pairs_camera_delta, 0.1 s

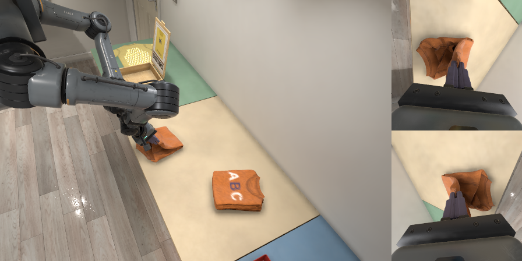R -189 47 1247, 37 33 87, -72 69 5, 3. L -259 -22 1313, 47 43 77, 72 -70 -5, 5. Base. Camera 1861, 5 -70 -71

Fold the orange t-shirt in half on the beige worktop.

R: position x=+13 y=-5 z=+5 rotation rx=+0.1 ry=-0.1 rz=-0.1 grip=-3 | L: position x=+13 y=-5 z=+5 grip=+2 | base forward=-13 left=+0 turn_left=-0.1
